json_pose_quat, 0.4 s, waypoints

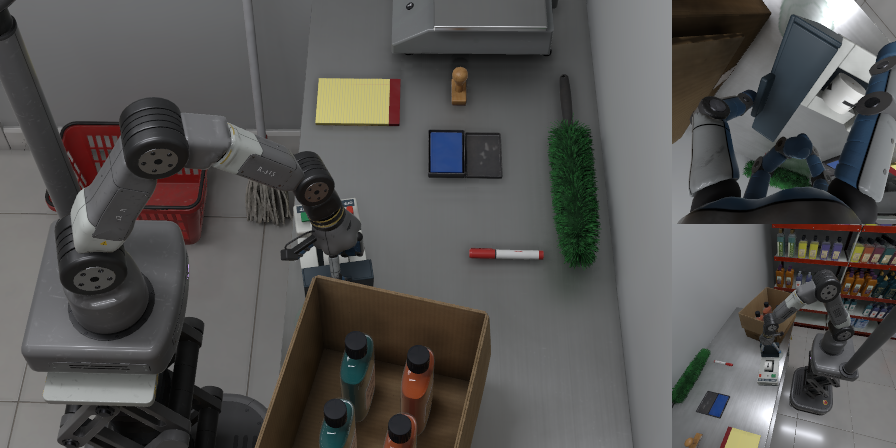R 423 89 145, 26 -5 -96, 18 98 0, 61, tips 0 -44 123, 98 0 106, 0 30 123, 17 0 79. Camera 517 -938 1757, -6 56 -82, 100 5 -4
{"arm": {"position": [0.423, 0.089, 0.145], "rotation": [0.132, 0.091, 0.987, -0.012], "gripper": 0.061, "thumb": [0.000, -0.044, 0.123], "index": [0.098, 0.000, 0.106], "middle": [0.000, 0.030, 0.123], "ring": [0.017, 0.000, 0.079]}}

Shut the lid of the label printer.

{"arm": {"position": [0.414, 0.140, 0.162], "rotation": [0.137, 0.094, 0.986, 0.014], "index": [0.099, 0.000, 0.106]}}
